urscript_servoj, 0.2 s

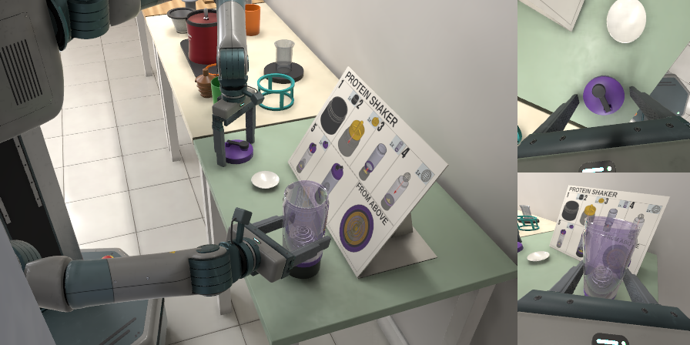R joints 55 -2 -60 57 -75 42 -66, 692 288 98, 7 95 -30, 100 -7 0, 85. L joints 76 95 -107 136 67 -68 52, 304 477 15, 0 0 -100, 13 -99 0, 122. Torso joints 666. Base. Camera 1112 -313 820, -53 58 -62, 74 67 -1
servoj([0.9583, -0.0346, -1.0538, 0.9903, -1.3033, 0.7286, -1.1534]) # right
rq_move(86) # right
servoj([1.3265, 1.6599, -1.8651, 2.3666, 1.1779, -1.1873, 0.9104]) # left
rq_move(11) # left
set_torso([0.666])
set_base([0.000, 0.000, 0.0000])

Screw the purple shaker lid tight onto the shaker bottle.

servoj([0.9583, -0.0344, -1.0539, 0.9911, -1.3038, 0.7281, -1.1535]) # right
rq_move(110) # right
servoj([1.3262, 1.6595, -1.8651, 2.3659, 1.1794, -1.1869, 0.9096]) # left
rq_move(91) # left
set_base([0.000, 0.000, -0.0003])
